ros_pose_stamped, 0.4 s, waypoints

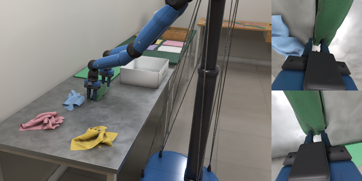R 591 -127 821, 8 -1 -100, 100 0 8, 30. L 593 121 820, 9 0 -100, -100 1 -9, 30. Base. Camera -140 1739 1612, 24 -89 -38, -96 -27 4
right_pose: {position: {x: 0.5909, y: -0.1269, z: 0.8215}, orientation: {x: 0.708, y: 0.705, z: 0.027, w: 0.032}}
right_gripper: {position: 0.0298}
left_pose: {position: {x: 0.5932, y: 0.1209, z: 0.8202}, orientation: {x: -0.705, y: 0.708, z: -0.030, w: 0.032}}
left_gripper: {position: 0.0302}
base: {forward: 0.0000, left: 0.0000, turn_left: 0.000}

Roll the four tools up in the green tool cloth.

right_pose: {position: {x: 0.5914, y: -0.1296, z: 0.8248}, orientation: {x: 0.708, y: 0.705, z: 0.027, w: 0.032}}
right_gripper: {position: 0.0407}
left_pose: {position: {x: 0.5935, y: 0.1246, z: 0.8243}, orientation: {x: -0.705, y: 0.708, z: -0.031, w: 0.032}}
left_gripper: {position: 0.0402}
